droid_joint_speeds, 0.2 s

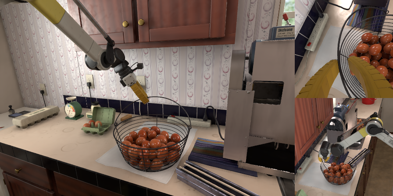R joints -41 58 130 -26 71 65, 678 429 227, 52 -9 -85, -30 -95 -9, 20. Torso joints 386. Camera 393 -382 492, 32 90 -28, 94 -35 -5

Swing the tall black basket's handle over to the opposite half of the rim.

[0.09, -0.39, 0.05, 0.19, -0.07, 0.01, 0.83, 0.000]
